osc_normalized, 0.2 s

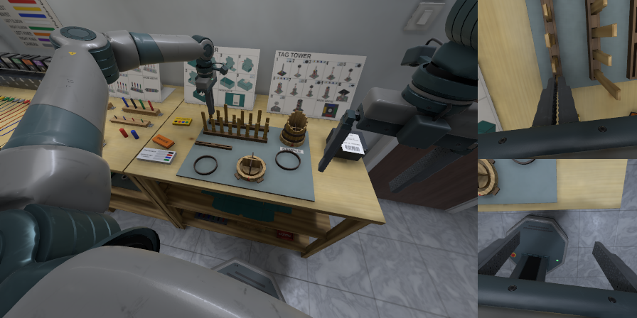R 399 -129 245, 0 0 -100, 0 -100 0, 128. L 707 408 84, 0 -1 -100, -98 -17 0, 4. Base. Camera 128 30 520, 60 24 -76, 37 -93 0

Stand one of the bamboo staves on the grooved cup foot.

[0.000, 0.000, 0.000, 0.000, 0.000, 0.000, -1.00, 0.001, 0.001, 0.036, 0.000, 0.000, 0.000, 1.00, 0.000, 0.000, 0.000]
